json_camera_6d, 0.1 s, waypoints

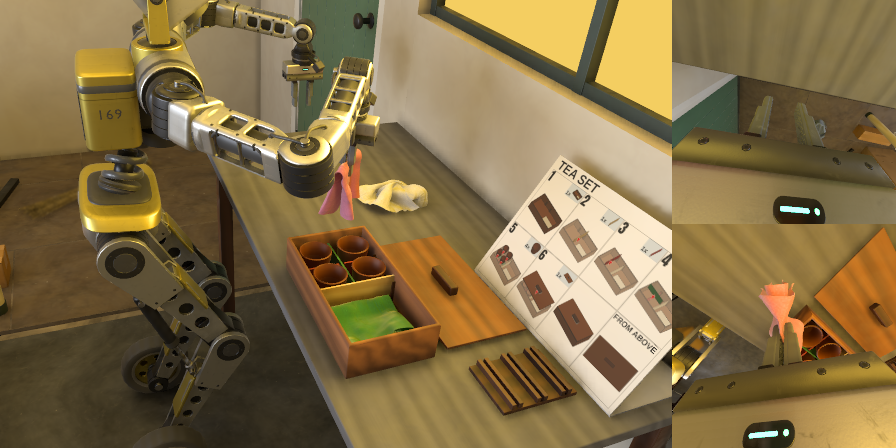R 22 -116 1335, -7 84 54, 97 19 -16, 3. L -103 -366 1883, -7 84 53, -93 13 -33, 32. Base. Camera 803, 7 -84 -53
{"right": {"position": [0.022, -0.116, 1.335], "rotation": [0.237, -0.511, 0.826, 0.969, 0.189, -0.161], "gripper": 0.003}, "left": {"position": [-0.103, -0.366, 1.883], "rotation": [0.352, 0.518, -0.780, -0.934, 0.135, -0.331], "gripper": 0.032}, "base": [0.000, 0.000, 0.000]}

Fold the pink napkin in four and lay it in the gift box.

{"right": {"position": [0.045, -0.092, 1.299], "rotation": [0.118, -0.526, 0.842, 0.991, 0.123, -0.062], "gripper": 0.000}, "left": {"position": [-0.104, -0.366, 1.883], "rotation": [0.348, 0.522, -0.779, -0.935, 0.136, -0.327], "gripper": 0.032}, "base": [0.000, 0.000, 0.000]}
